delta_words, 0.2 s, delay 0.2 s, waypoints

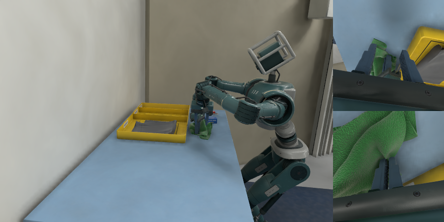R 198 536 1513, 0 100 0, -49 0 -87, 4. L 195 422 1347, 5 94 34, -99 -1 16, 44. Base. Camera 555, 1 26 96, 100 -2 0

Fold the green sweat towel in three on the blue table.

R right 0 tipaway 0 close 4 L down 1 tipnear 1 B500500500
